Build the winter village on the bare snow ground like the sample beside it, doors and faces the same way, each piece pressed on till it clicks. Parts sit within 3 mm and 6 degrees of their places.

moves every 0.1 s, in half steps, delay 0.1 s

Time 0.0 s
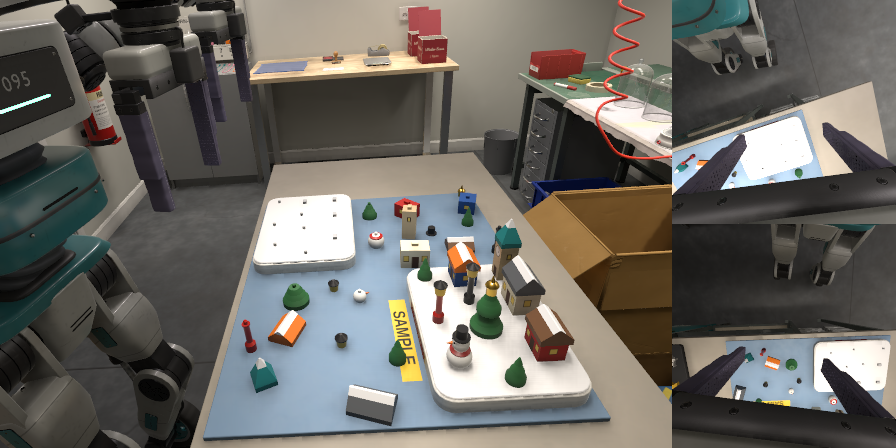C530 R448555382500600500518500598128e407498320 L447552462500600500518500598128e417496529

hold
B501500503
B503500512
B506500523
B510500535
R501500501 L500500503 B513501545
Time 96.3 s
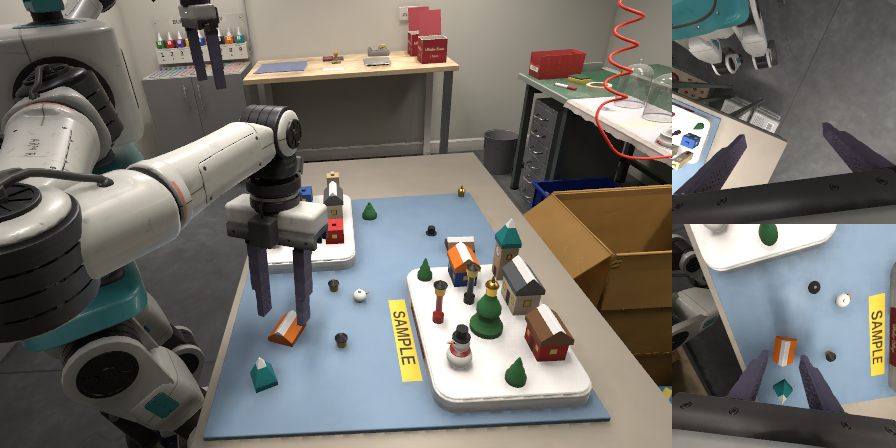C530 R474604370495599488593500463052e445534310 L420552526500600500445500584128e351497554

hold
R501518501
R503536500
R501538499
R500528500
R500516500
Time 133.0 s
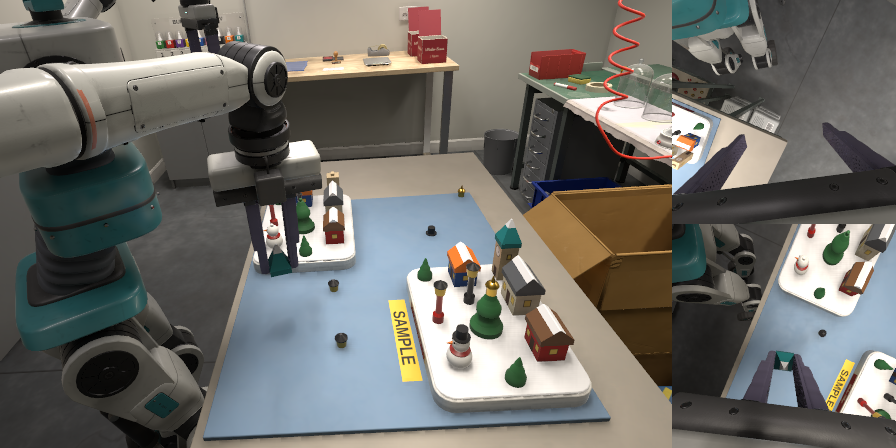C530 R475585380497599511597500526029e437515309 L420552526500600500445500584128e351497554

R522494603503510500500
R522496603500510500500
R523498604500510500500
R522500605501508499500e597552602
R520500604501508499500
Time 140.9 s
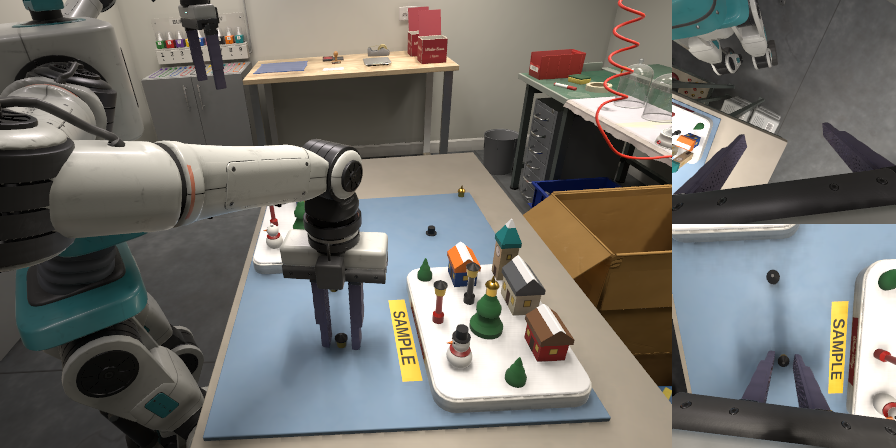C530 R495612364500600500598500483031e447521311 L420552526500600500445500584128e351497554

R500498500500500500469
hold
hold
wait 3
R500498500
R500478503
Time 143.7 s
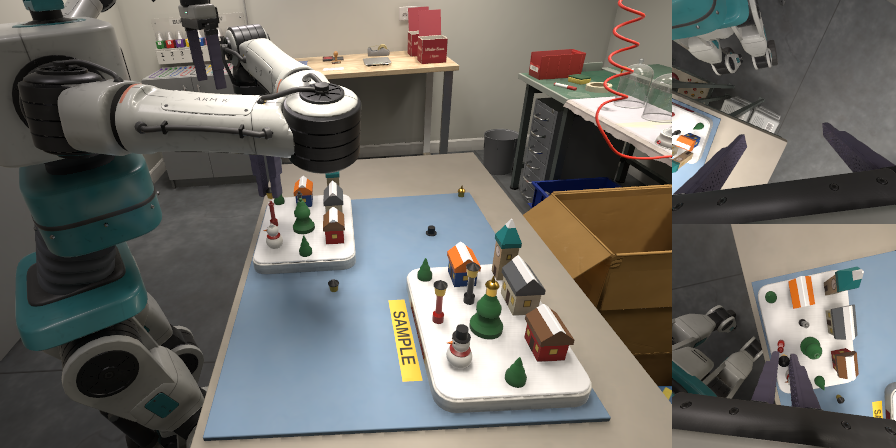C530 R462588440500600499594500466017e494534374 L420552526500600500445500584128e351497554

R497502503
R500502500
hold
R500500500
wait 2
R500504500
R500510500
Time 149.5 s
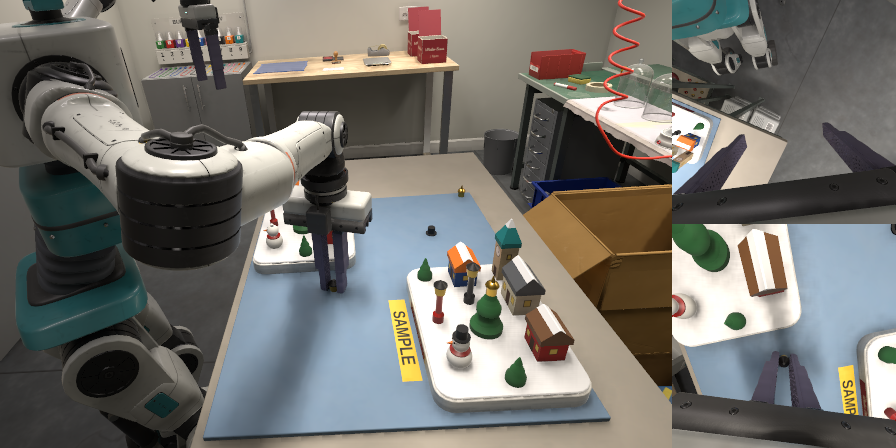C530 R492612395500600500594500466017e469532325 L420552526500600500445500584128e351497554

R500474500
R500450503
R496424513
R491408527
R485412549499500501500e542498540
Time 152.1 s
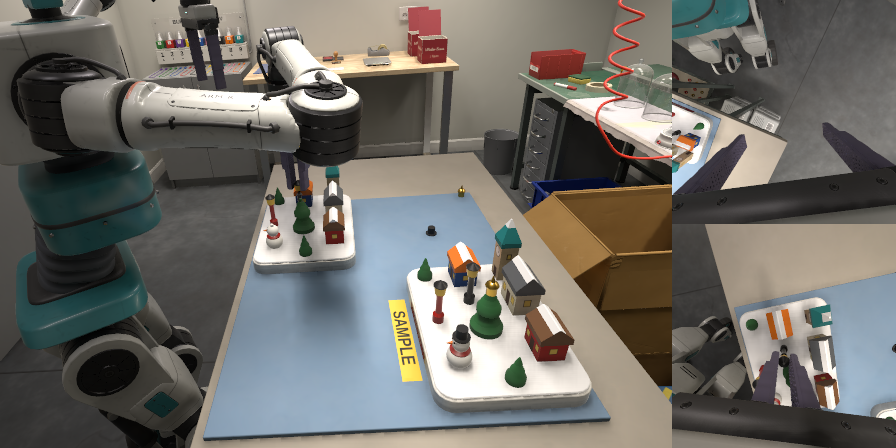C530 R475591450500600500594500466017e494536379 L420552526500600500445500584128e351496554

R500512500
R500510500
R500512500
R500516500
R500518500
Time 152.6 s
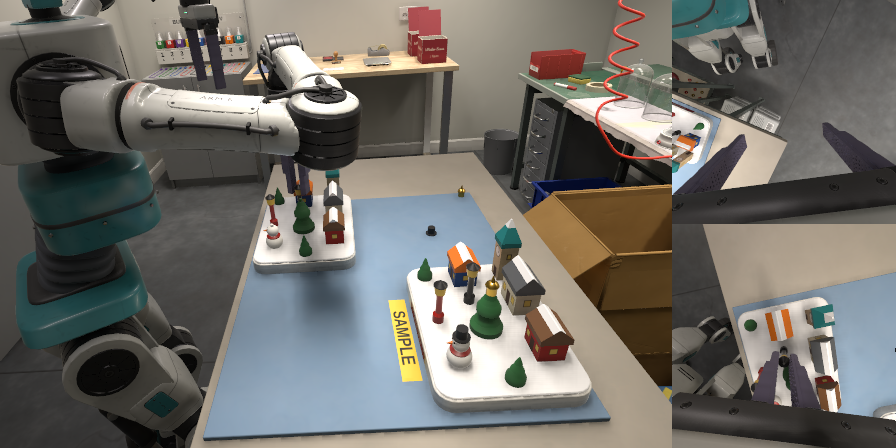C530 R475593450500600500594500466017e494537379 L419552526500600500445500584128e351496555

hold
hold
R500510500
R500502500500500500510
R500500500
hold
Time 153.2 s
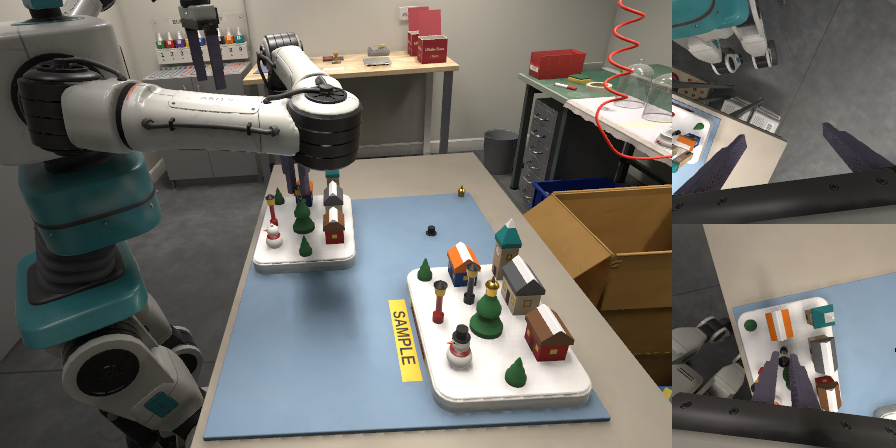C530 R475593450500600500594500466027e494537379 L420552526500600500445500584128e351496555

hold
R500494500
R500474500
R510452498499502501500
R542452490499504501500e502466486
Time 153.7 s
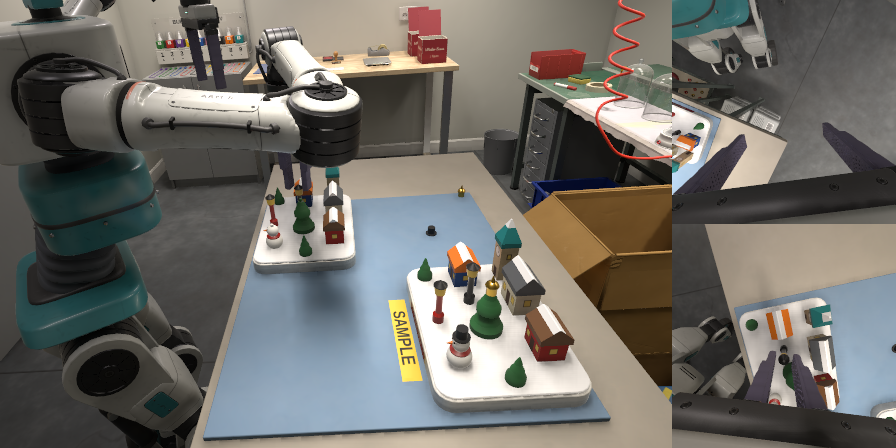C530 R476587450500600500594500466027e495535379 L420552526500600500445500584128e351496554

R579462481496504502500e502454474
R600476476496506502500e498466473
R605486475496508502500e498484482
R605496475496506502500
R605500475494506500500
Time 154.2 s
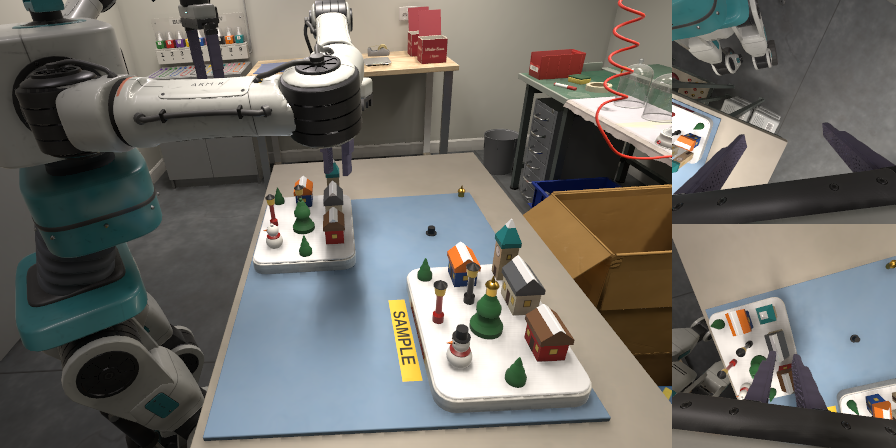C530 R502581444497600496592501460027e494528373 L420552526500600500445500584128e351497554

R607504474494506500500
R604510474497506500500
R603522476496506499500
R597538479496506499500
R583558482496506499500
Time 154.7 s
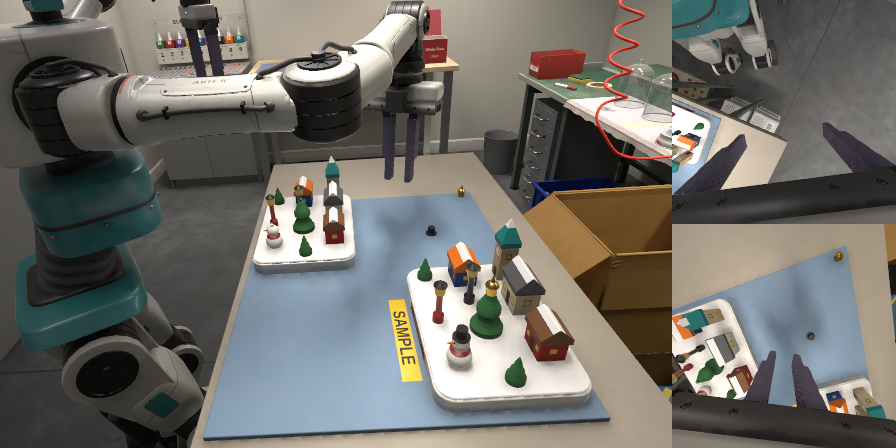C530 R530585437495600493589501455027e495528378 L420552526500600500445500584128e351497554

R566574485494506500500
R544578492496504499500
R524572495497504497500
R510554498499504499500
R503536500
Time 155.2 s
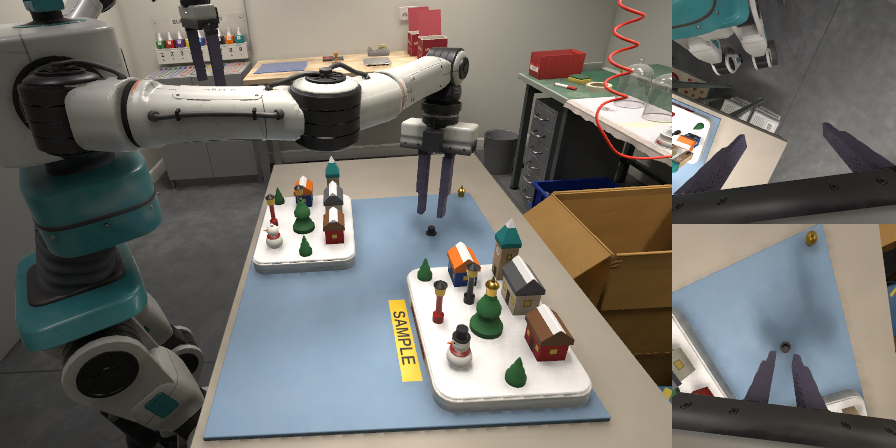C530 R541604434494599490587500451027e495535386 L420552526500600500445500584128e351497554

R500518500
R500506500
hold
hold
R500512500
R500524500499500501500
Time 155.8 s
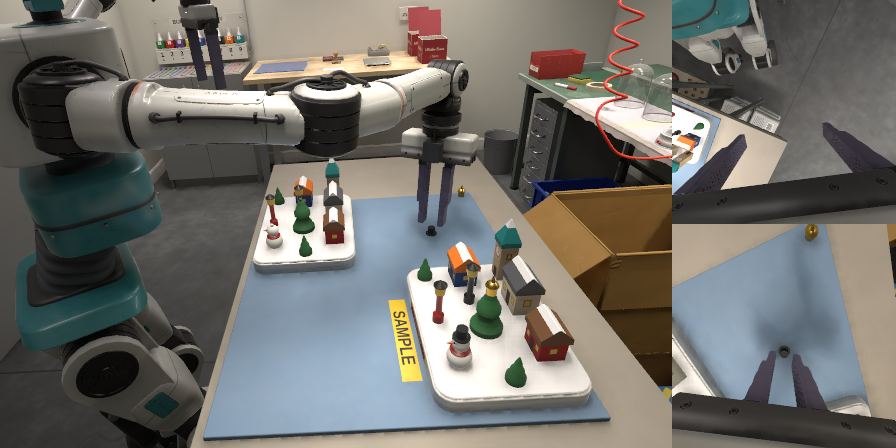C530 R541606435494599490587500451027e495536385 L420552526500600500445500584128e351497554

R500526500
R500520503
R500512500
hold
hold
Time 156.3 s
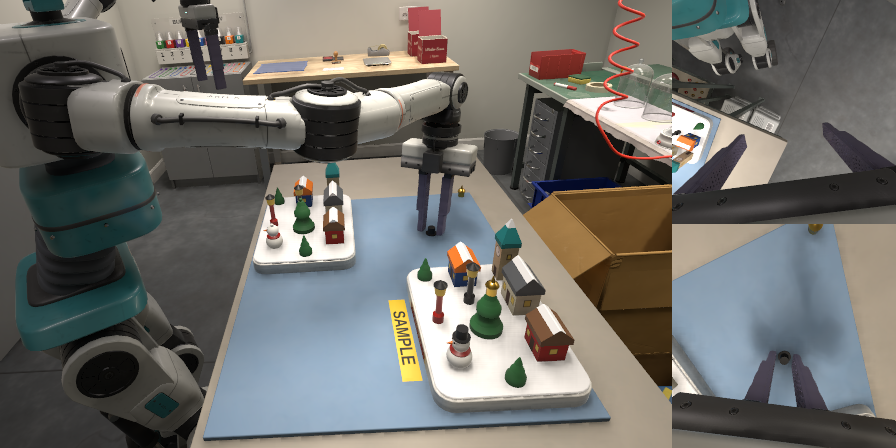C530 R541611435494599489587500451027e494538387 L420552526500600500445500584128e351497554

R500500500500500500473
hold
hold
hold
hold
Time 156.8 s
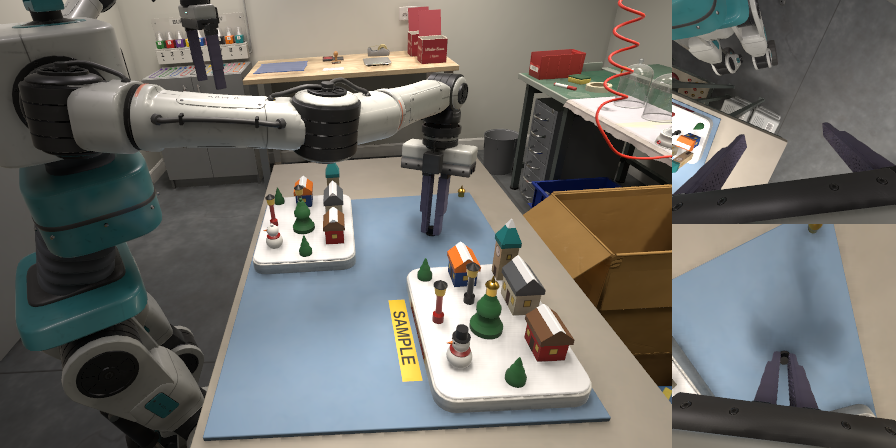C530 R541611435494599489587500451013e494538387 L420552526500600500445500584128e351497554

hold
R500496500
R497474500
R493450499
R473428497
R450418492
R427428487
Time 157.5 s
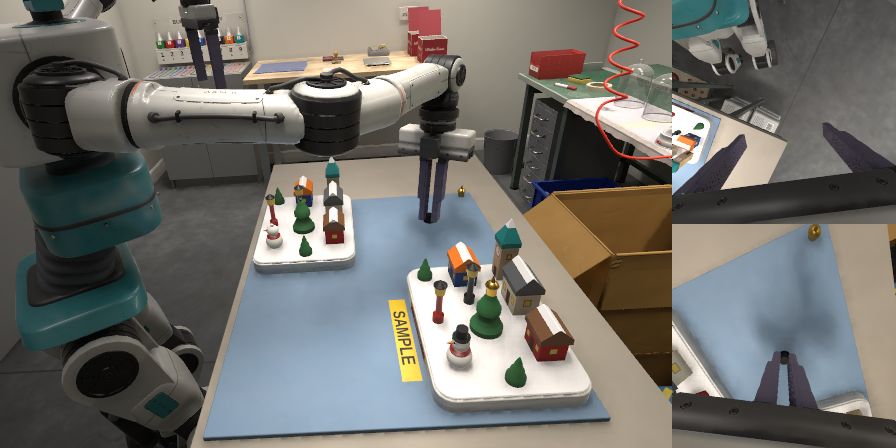C530 R538602434494599489587500451013e495534383 L420552526500600500445500584128e351497554

R409446483
R398466481
R392480481
R389492481
R389498481e490494458
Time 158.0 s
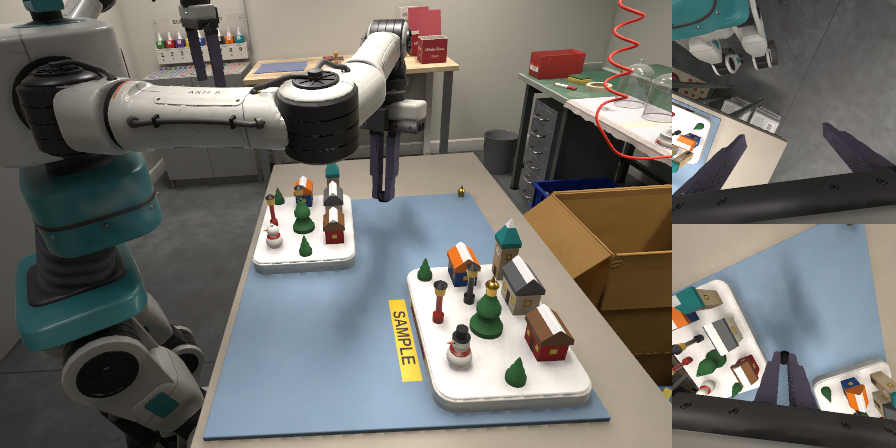C530 R514588430495599489587499451013e493531366 L420552526500600500445500584128e351497554

R389502481e490496466
R389502481
R389504481
R392504484
R403506486
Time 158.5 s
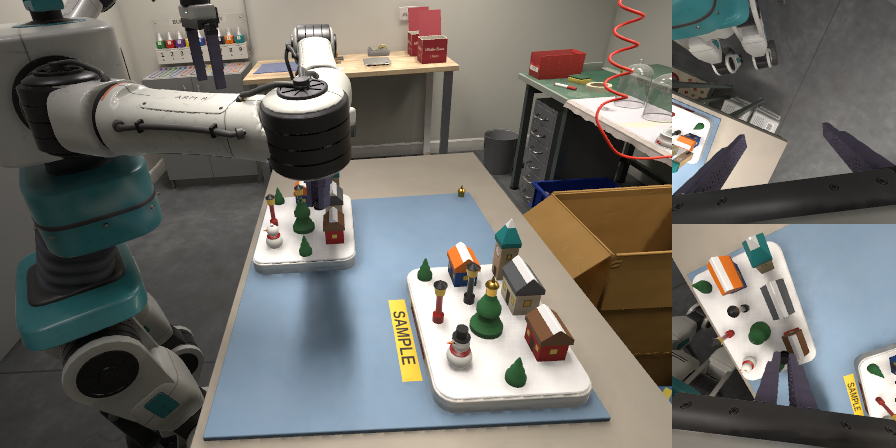C530 R481588424495599489587499451013e491531357 L420552526500600500445500584128e351497554

R419508487
R443510490
R467510494
R484506499
R493504502
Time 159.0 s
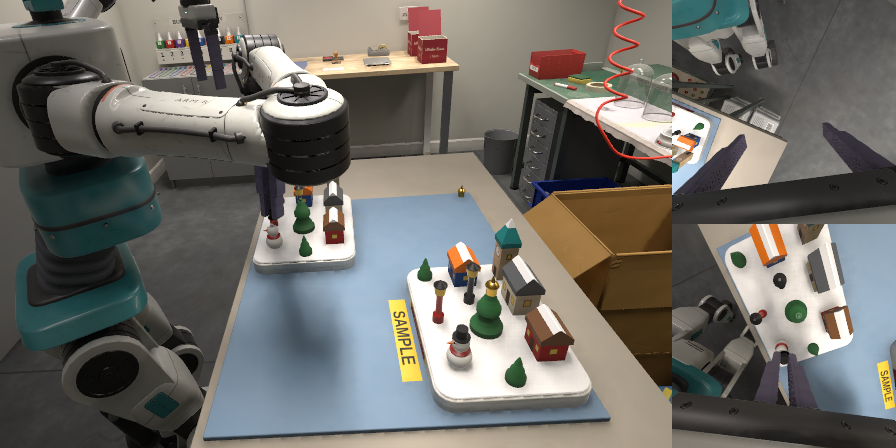C530 R465590421494599489587500451013e491532358 L420552526500600500445500584128e351497554

R497502500
hold
hold
hold
R500504500
R500510500
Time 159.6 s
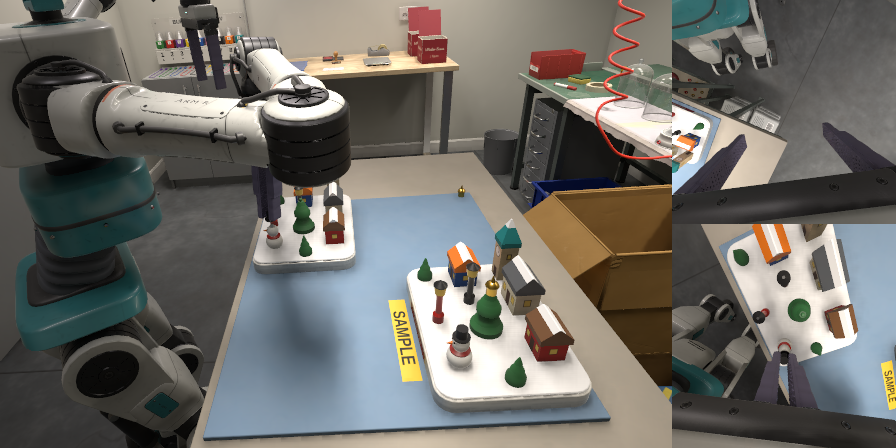C530 R464591421494599489587500451013e491532358 L420552526500600500445500584128e351497554

R500512500
R500512500
R500512503
R499512501
R500510500
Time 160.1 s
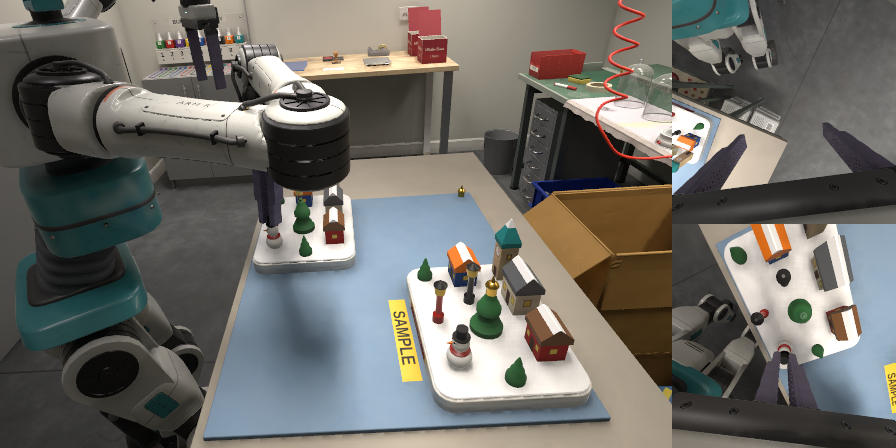C530 R464594422494599489587500451013e491534358 L420552526500600500445500584128e351497554

R500512500
R500514500
R500518500
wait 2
R500510500
R500502500500500500510
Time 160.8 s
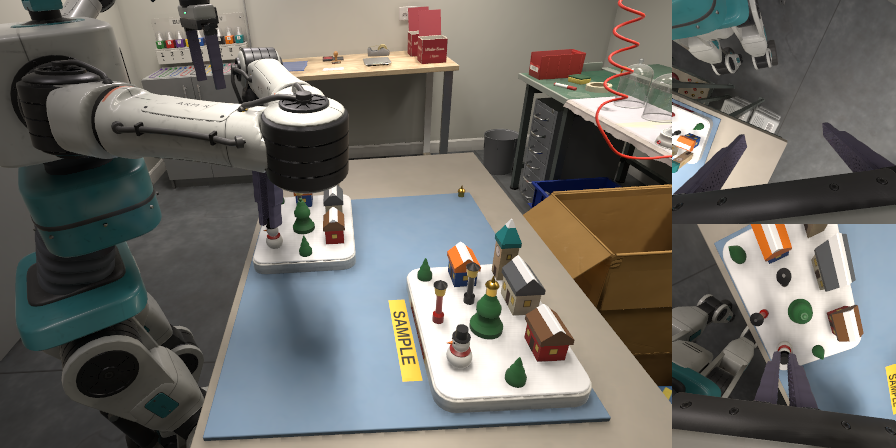C530 R464594422494599489587500451013e491534358 L419552526500600500445500584128e351497554

R500500500500500500509
hold
hold
R501496501
R510480507504502498500
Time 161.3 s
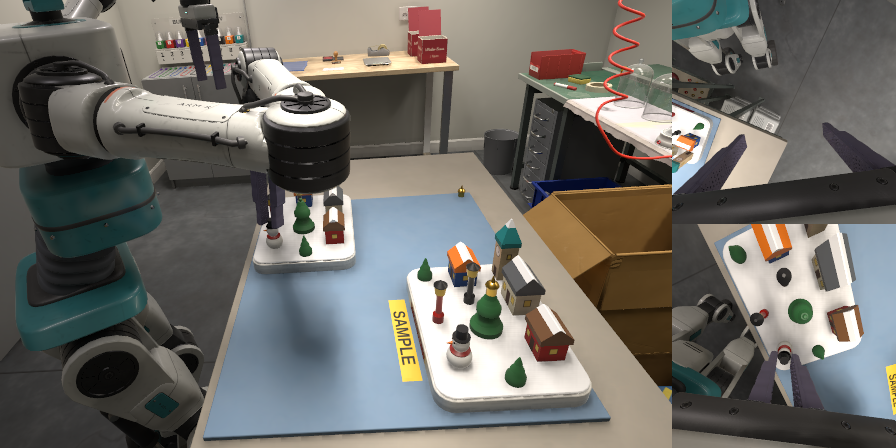C530 R464594422494599489587500451022e491534358 L420552526500600500445500584128e351497554

R523462513507502496500e500476492
R552458527510502495500
R581464543513504493508
R594476549514504491500
R598484551514504491500
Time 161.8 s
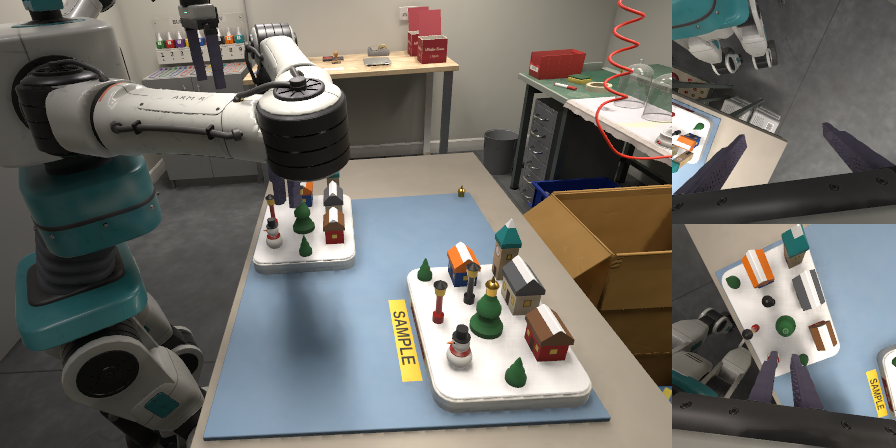C530 R475586428498600496586500448022e491530357 L420552526500600500445500584128e351497554

R599490552515504490500
R599494552515504490500
R599496552515504490500
R599498552515504490500e506500522
R599500552514506488500e508496529
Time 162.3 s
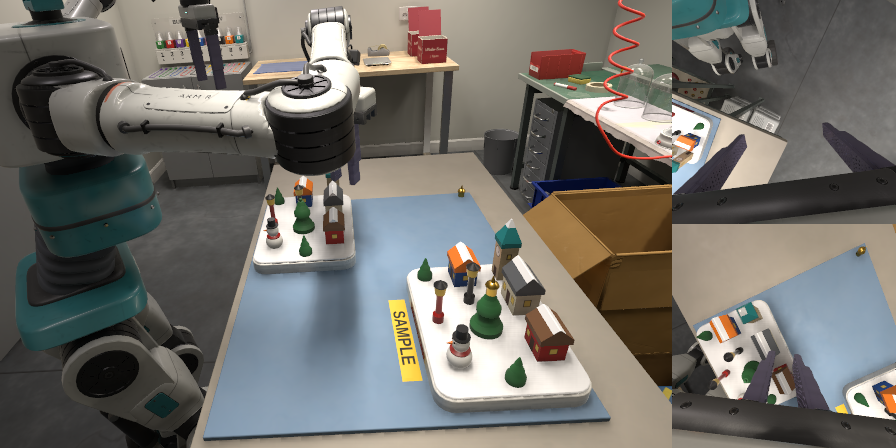C530 R502583442506599510584501445030e492530362 L420552526500600500445500584128e351497554

R601500553515506487500
R601500553517504488500
R601502553515504490500
R599508552514504488500
R599512552515504487500
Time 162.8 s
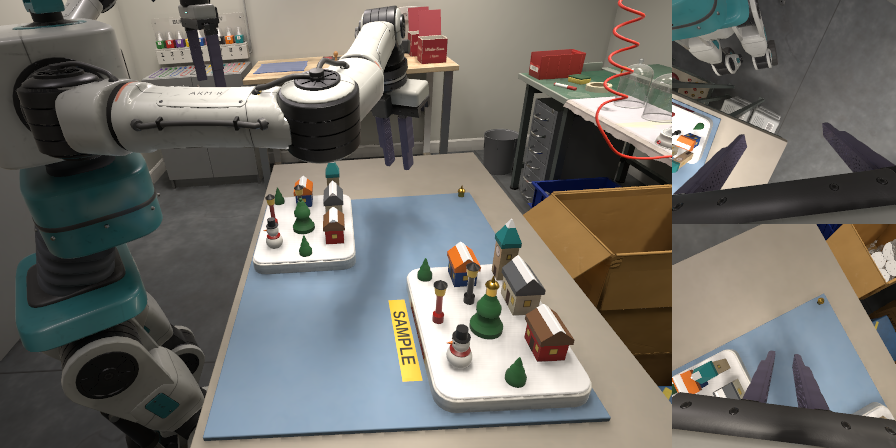C530 R530583456515596522581501442030e494531371 L420552526500600500445500584128e351497554

R599516552515504487500
R596524552515506487500
R591536550514506488500
R581548543514504488500
R560554532511504488500
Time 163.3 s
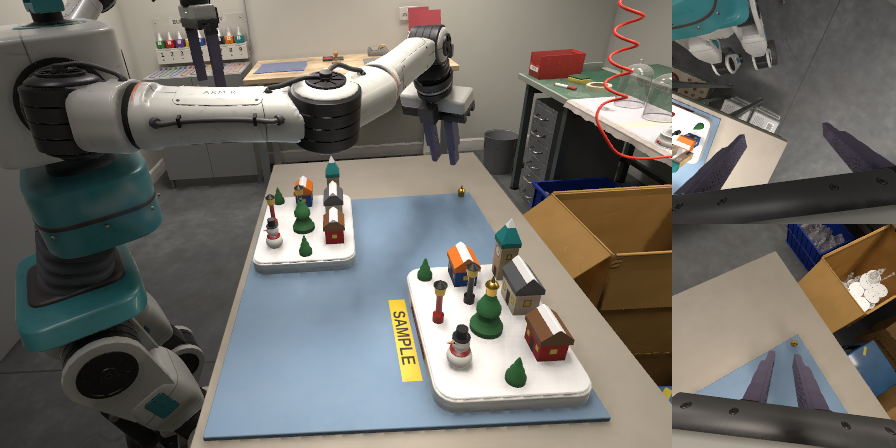C530 R559590471526590534578501438030e494536390 L420552526500600500445500584128e351497554

R539556520510504490500
R520544514507502493500
R507532507505502494500
R502516504
R500506500
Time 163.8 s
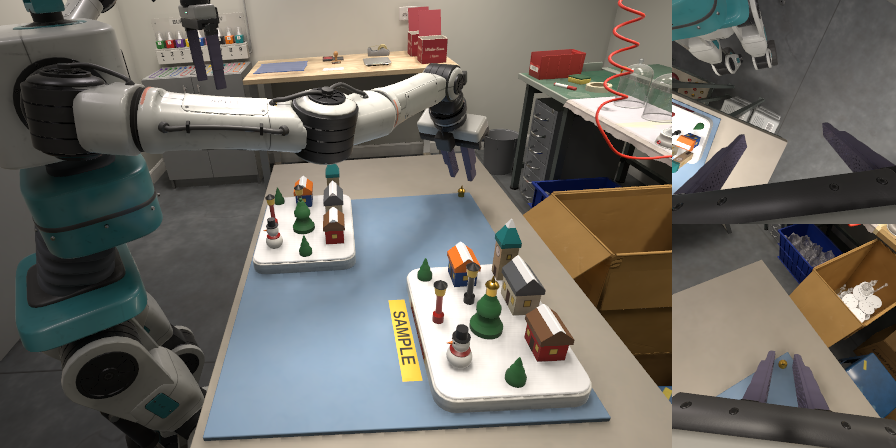C530 R566601475532586539577500436030e493542393 L420552526500600500445500584128e351497554

R500500500
hold
R500504500
R501520499
R501538499
R501540499
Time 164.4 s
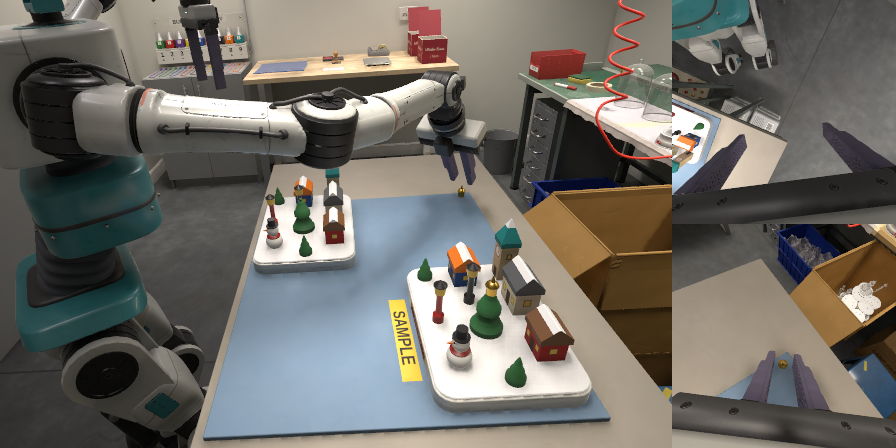C530 R566604474533586540577500436030e493544393 L420552526500600500445500584128e351497554

R500532500500498500500
R500518500
hold
hold
R500498500500500500470
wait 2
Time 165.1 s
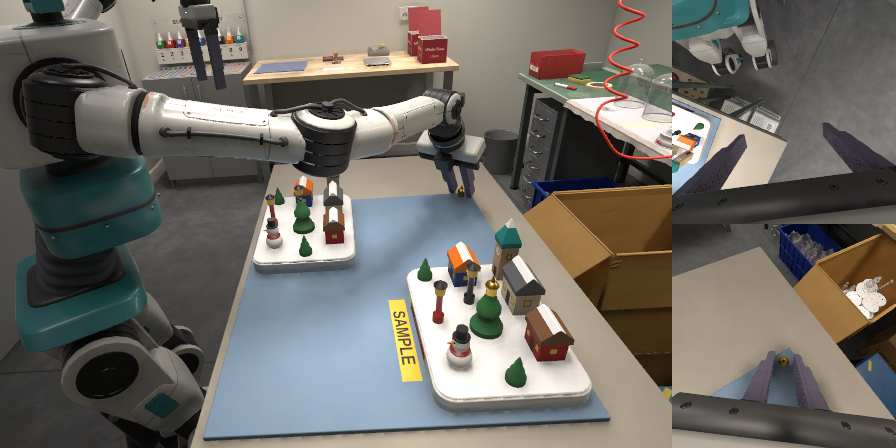C530 R567610474533586540577500437030e492546394 L420552526500600500445500584128e351497554

hold
hold
hold
R500496500
R497478500500496500500
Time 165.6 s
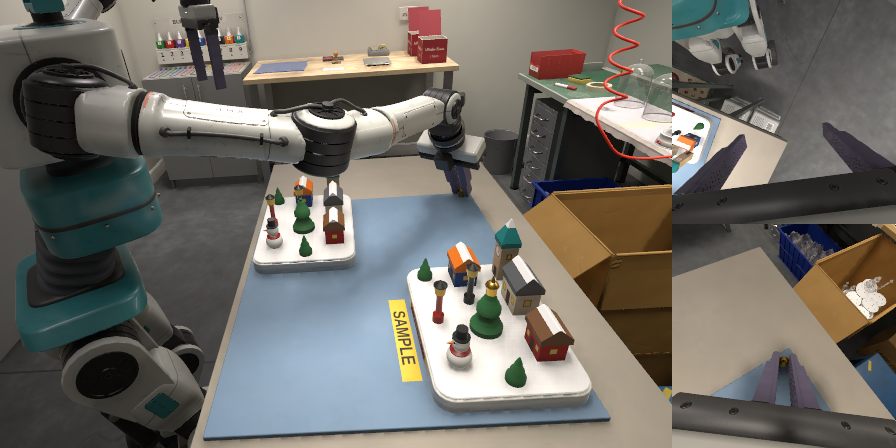C530 R567610474533586540577500437016e492546394 L420552526500600500445500584128e351497554

R493454499500490500500
R480428492500484500500
R463414487500478500500
R444420478499476501500
R426434471500476503500
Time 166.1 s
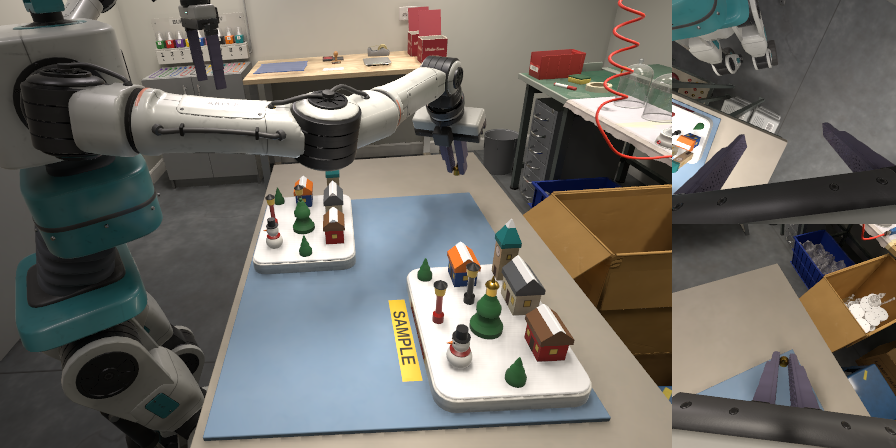C530 R561593472528585544585499448015e494540386 L420552526500600500445500584128e351497554

R414450466500476503500
R407464462500474503500
R401478459499474501500
R398488459499474501500e481494421
R398496459500474503500e478494427
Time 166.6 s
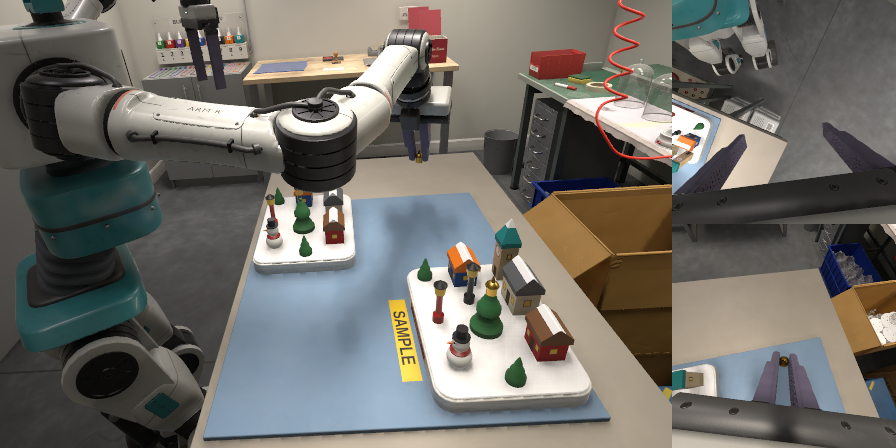C530 R533582461516586549596499471015e491537360 L420552526500600500445500584128e351497554

R397500458500474503500e477494434
R397502458500476503500
R398502456500476503500
R400502458500474503500
R398504459499474501500
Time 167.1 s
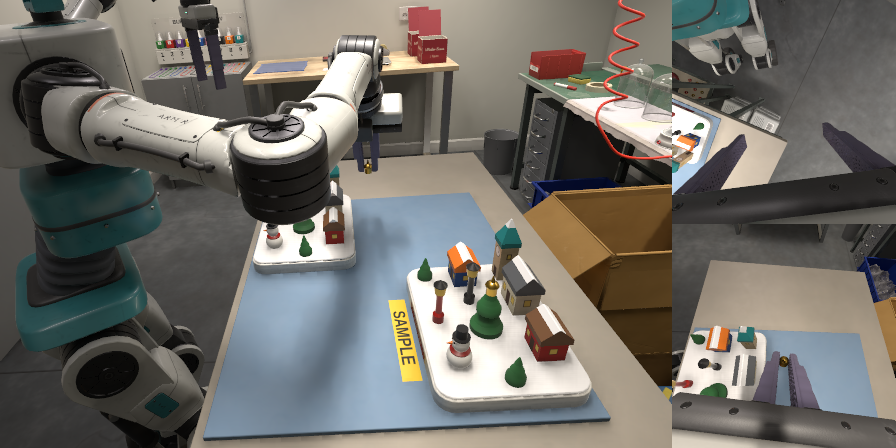C530 R506582449504585552600499494015e483535342 L420552526500600500445500584128e351497554

R398504459499474501500
R401504459500476503500
R412506462500478503500
R428508468499482501500
R453508480499488501500
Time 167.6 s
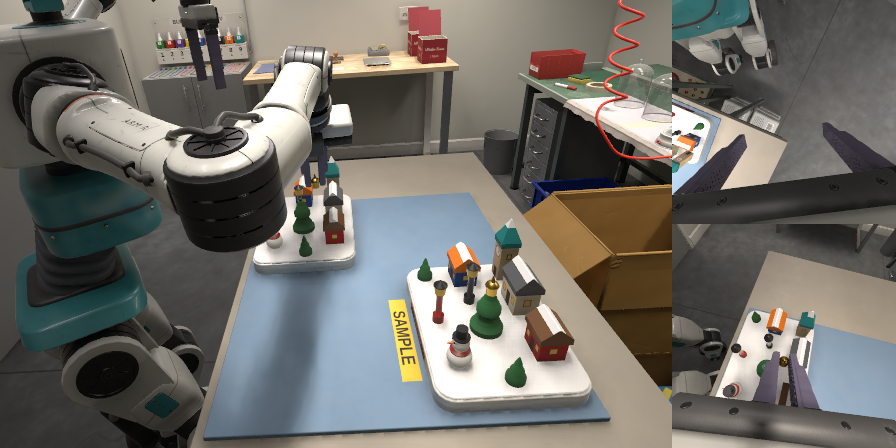C530 R481583439494586551599499514015e475533330 L420552526500600500445500584128e351497554

R471508490500492503500
R486506495
R494504497
hold
hold
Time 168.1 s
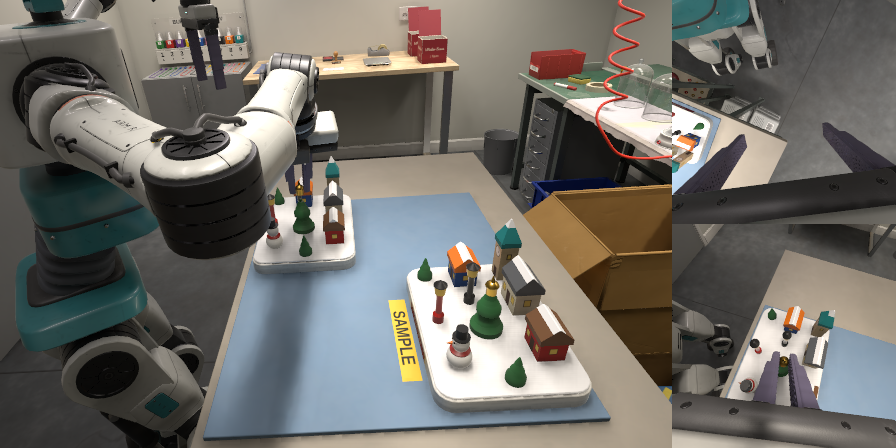C530 R477584437491586551598500518015e473533329 L420552526500600500445500584128e351497554

hold
R500504500
R500510500
R500512500
R500512500
R500512500
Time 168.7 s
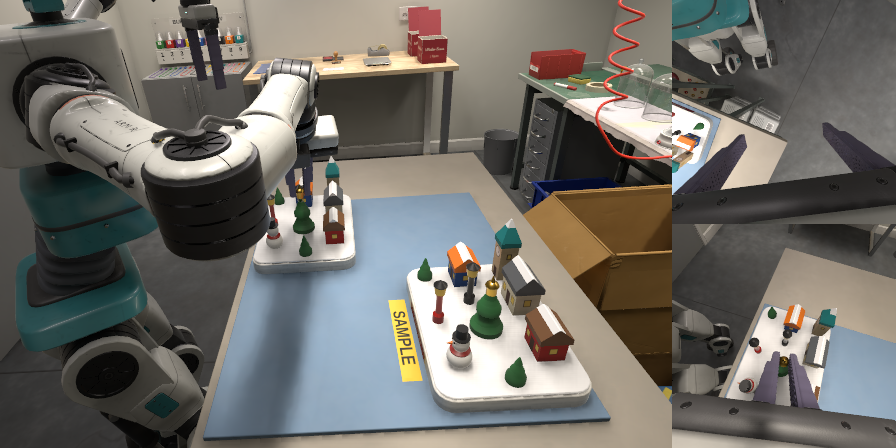C530 R477587437491586551598500518015e473533329 L420552526500600500445500584128e351497554

R500512500
R500512500
R500514500
R500518500
R501522499
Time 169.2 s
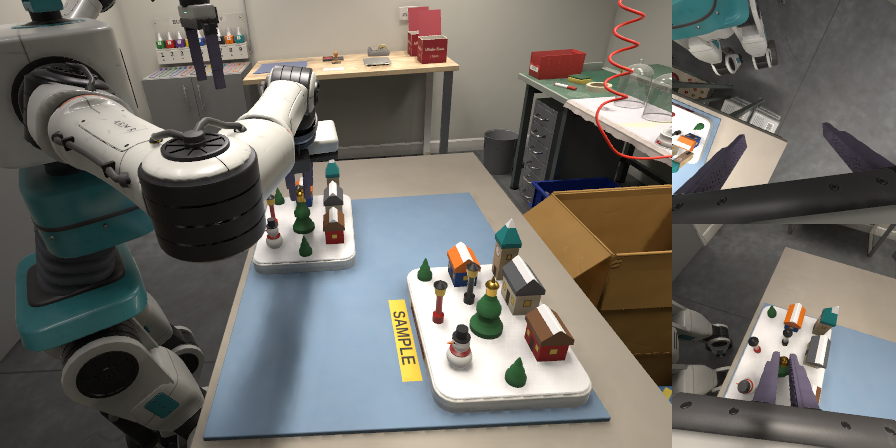C530 R477588437491585552598499518015e472533328 L419552526500600500445500584128e351497554

hold
hold
R501510499
R501504499494500500511
R500502500
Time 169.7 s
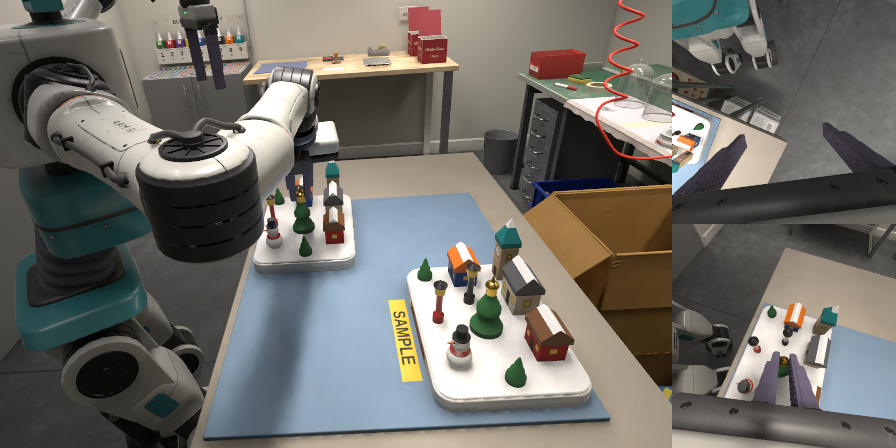C530 R477588437491585551598500518015e473533328 L419552526500600500445500584128e351497554

hold
hold
R500500500500500500500
hold
R501496499
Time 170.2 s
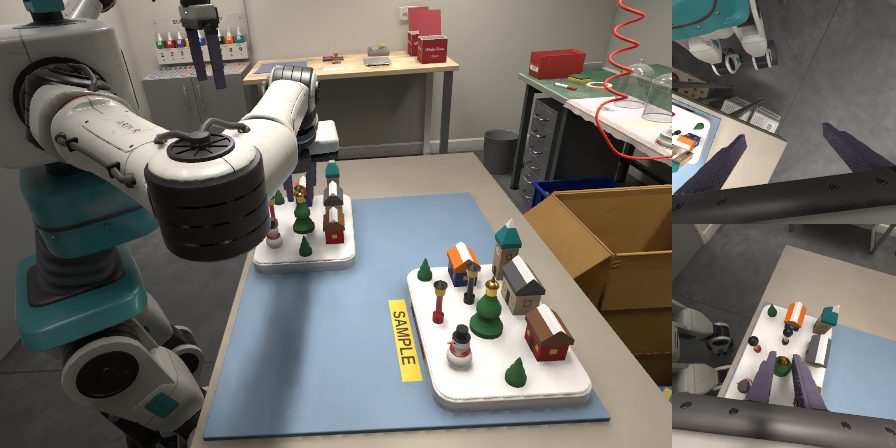C530 R477588437491586551598500518026e473533329 L420552526500600500445500584128e351497554

R501478499
R500456500497500500500
R499452499486500498500e528492529
R498458493474500495500e544490552
R498464487467500494500
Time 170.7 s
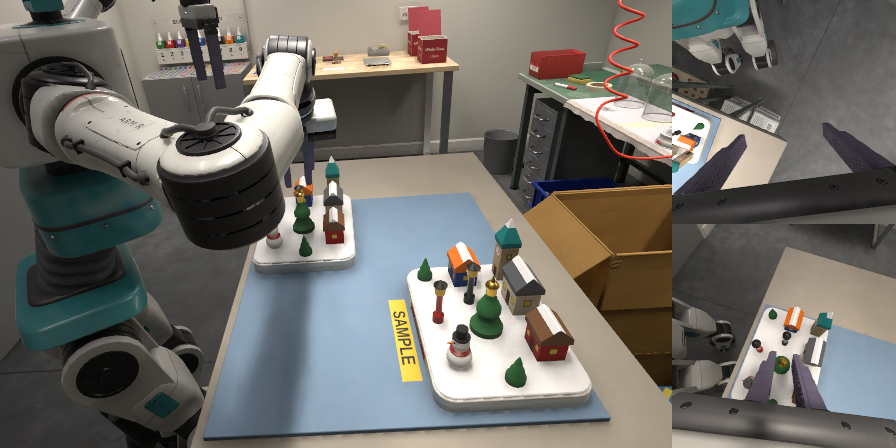C530 R477579437492589544598500518026e475532331 L420552526500600500445500584128e351497554

R497468483464500494540
R489468479463500493540
R482468475463500493540
R472472466467500494540
R465476461473500497540
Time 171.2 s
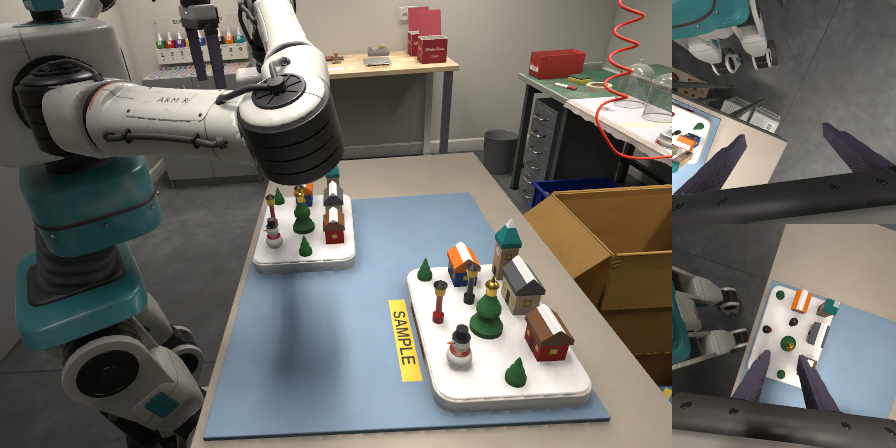C530 R474570431498599513598500518056e488528351 L420552526500600500445500584128e351497554

R466484466480500498540e506468520
R475490474487500499540e499466504
R485496486494500500538e498484496
Re500498497
hold
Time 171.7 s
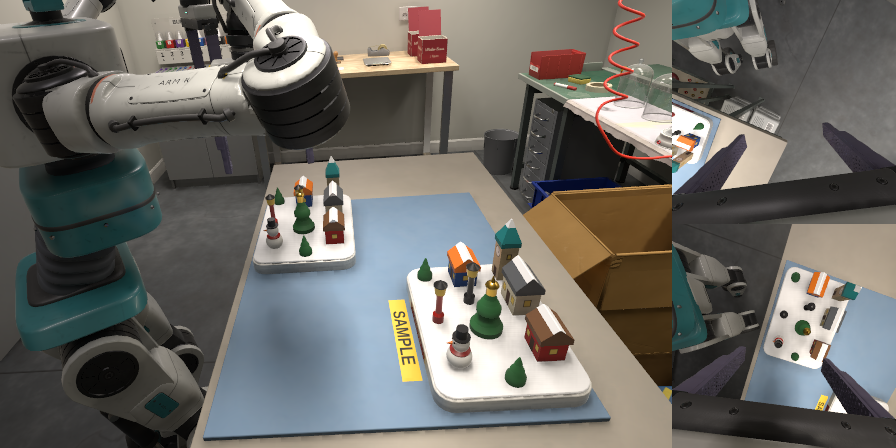C530 R467567424500600500598500518128e490521356 L420552526500600500445500584128e351497554

hold
hold
hold
hold
hold
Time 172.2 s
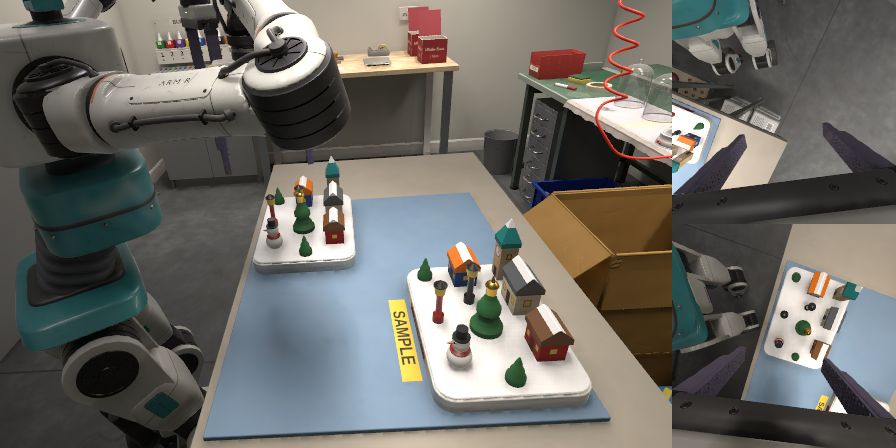C530 R467567424500600500598500518128e490521356 L420552526500600500445500584128e351497554

hold
hold
hold
hold
hold
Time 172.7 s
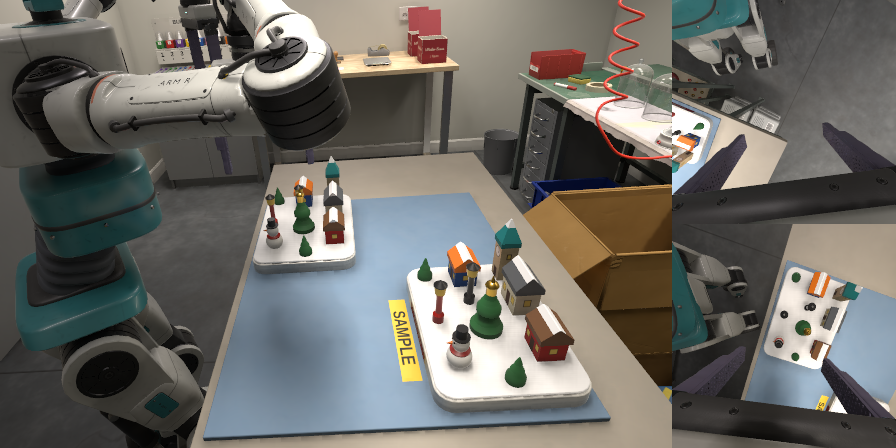C530 R467567424500600500598500518128e490521356 L420552526500600500445500584128e351497554

done
